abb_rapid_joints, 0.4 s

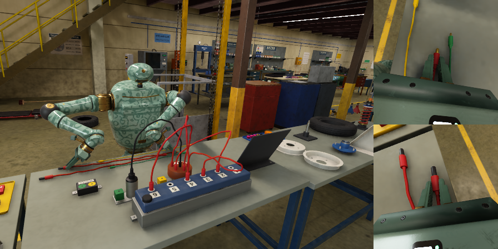R joints 105 75 -119 128 103 -139 25, 371 -482 16, -5 -71 -70, -100 8 -1, 16. L joints 121 -6 -132 102 139 -110 36, 422 121 16, 5 70 -71, 100 -8 -1, 12. Torso joints 213. Base. Camera 1583 -495 627, -81 49 -31, 50 86 6
T_ROB_R: MoveAbsJ [104.9,75.2,-118.8,127.8,103.2,-138.7,24.7], vmax, fine, tool0;
T_ROB_R: g_MoveTo 15.6;
T_ROB_L: MoveAbsJ [121.0,-6.4,-131.5,101.7,139.3,-109.7,36.4], vmax, fine, tool0;
T_ROB_L: g_MoveTo 11.5;
Set_torso [213.0];
Set_base [0.0,0.0,0.0];

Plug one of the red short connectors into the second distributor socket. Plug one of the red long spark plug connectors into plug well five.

T_ROB_R: MoveAbsJ [105.7,75.8,-118.2,128.3,104.4,-139.1,24.1], vmax, fine, tool0;
T_ROB_R: g_MoveTo 0.3;
T_ROB_L: MoveAbsJ [122.0,-5.6,-130.9,102.9,139.1,-109.4,36.5], vmax, fine, tool0;
T_ROB_L: g_MoveTo 0.2;
Set_base [0.0,-0.2,0.0];
